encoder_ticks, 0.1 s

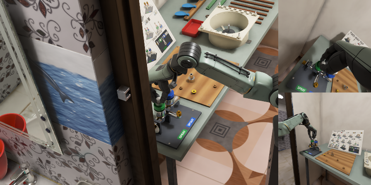R joints -89 6 115 -13 -87 19, 118 515 160, 0 0 -100, 40 92 0, 9, tips 20 41 149, 31 69 150, 8 70 150, -13 48 74. Torso joints 789. Camera -1084 283 1347, 71 18 -68, 15 -98 -10
1035,2121,3356,1896,1063,2263,9,20,41,149,31,69,150,8,70,150,-13,48,74,789

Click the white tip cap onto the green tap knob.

1036,2123,3360,1896,1060,2262,0,21,51,146,30,65,149,8,67,148,-13,48,72,789
